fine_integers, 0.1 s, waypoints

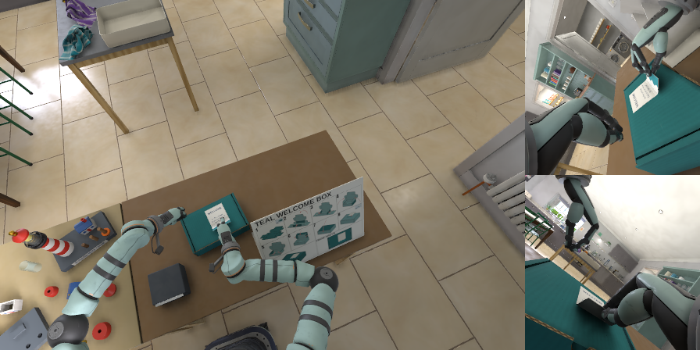R 601 -157 886, 60 6 -80, 80 -9 60, 0, tips 11 33 105, 15 40 105, 4 43 104. L 673 -26 917, 23 -15 -96, -44 87 -24, 0, tips 13 -37 104, 18 -45 105, 3 -42 106. Base. Camera 263 -248 1878, 44 -11 -89, -32 -95 -4
60109,-15736,88635,19465,18112,7102,0,1126,3272,10451,1496,3976,10452,371,4335,10359,67345,-2564,91663,-7076,28499,-2976,0,1258,-3720,10445,1803,-4549,10532,330,-4194,10551,0,0,0

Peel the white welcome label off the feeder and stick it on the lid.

60013,-15755,88212,19386,18082,6945,0,1677,4873,9847,1646,2968,10044,388,3995,10186,67327,-2568,91620,-7077,28501,-2985,0,1304,-4020,10346,1772,-4336,10424,350,-4044,10463,-19,-15,-3
